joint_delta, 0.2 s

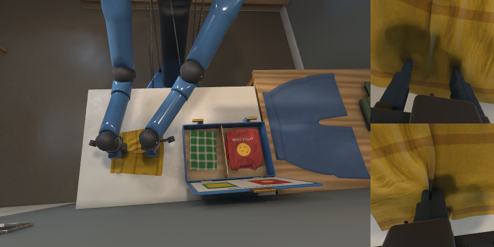R joints 8 25 79 0 -104 -98, 579 -283 13, 0 -1 -100, 100 0 0, 3. L joints -34 46 43 0 -89 -56, 577 -125 18, 0 -1 -100, -100 0 0, 56. Torso joints 624. Base. Camera 751 -47 947, -31 9 -95, 6 100 7

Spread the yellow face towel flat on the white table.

R500499492500506500497 L500505481500513500500 B500500500
